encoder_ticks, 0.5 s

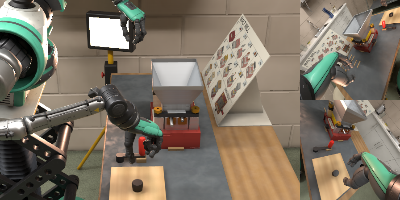R joints -46 74 55 126 91 -63 -18, 399 -346 145, -4 -5 -100, 79 62 -7, 44, tips 15 18 124, 24 77 125, 7 77 125, -10 40 66, -21 39 60. L joints 66 101 -46 140 99 -56 7, 377 244 236, -1 -1 -100, -82 57 0, 20, tips 15 -29 124, 23 -65 125, 6 -64 125, -10 -41 66, -21 -39 59. Torso joints 214. Base. Camera 386 -1327 858, 3 87 -49, 100 -4 0
1528,2894,2679,3476,3087,1336,1845,44,15,18,124,24,77,125,7,77,125,-10,40,66,-21,39,60,2803,3201,1529,3638,3179,1408,2133,20,15,-29,124,23,-65,125,6,-64,125,-10,-41,66,-21,-39,59,214,0,0,2048

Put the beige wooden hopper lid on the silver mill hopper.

1544,2792,2653,3544,2981,1352,1940,44,15,18,124,24,77,125,7,77,125,-10,40,66,-21,39,60,2803,3200,1530,3638,3178,1406,2134,20,15,-29,124,23,-65,125,6,-64,125,-10,-41,65,-21,-39,59,214,0,0,2048
